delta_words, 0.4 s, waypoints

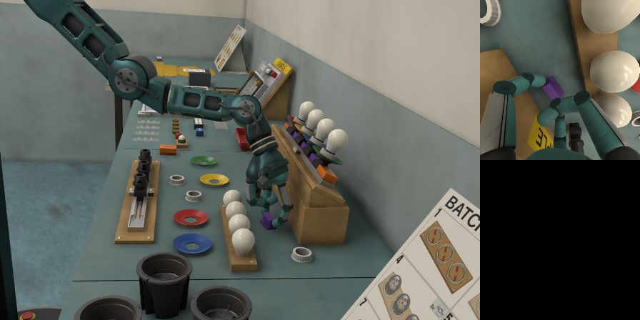R 89 493 983, 0 100 0, -77 0 64, 48, tips 0 -36 150, -20 -11 104, -34 19 152. Base. Camera 1318, 2 34 94, 100 -7 0

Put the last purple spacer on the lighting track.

R close 23t500517495i501501495m508495500 B500500500
